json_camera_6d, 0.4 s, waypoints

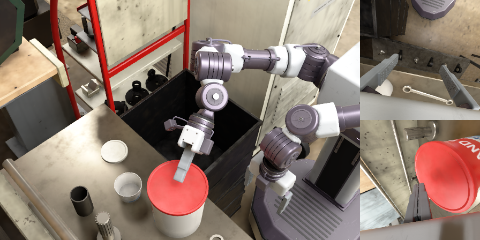R -8 154 1012, -38 92 -5, 23 15 96, 0. L 230 203 1133, 0 61 79, 69 57 -44, 104. Camera 1093, 1 -61 -79
{"right": {"position": [-0.008, 0.154, 1.012], "rotation": [-0.898, -0.350, 0.266, 0.227, 0.149, 0.962], "gripper": 0.000}, "left": {"position": [0.230, 0.203, 1.133], "rotation": [0.724, -0.543, 0.425, 0.690, 0.572, -0.444], "gripper": 0.104}}

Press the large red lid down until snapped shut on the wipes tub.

{"right": {"position": [-0.008, 0.167, 1.025], "rotation": [-0.898, -0.350, 0.266, 0.227, 0.150, 0.962], "gripper": 0.000}, "left": {"position": [0.230, 0.202, 1.134], "rotation": [0.724, -0.543, 0.426, 0.690, 0.573, -0.443], "gripper": 0.104}}
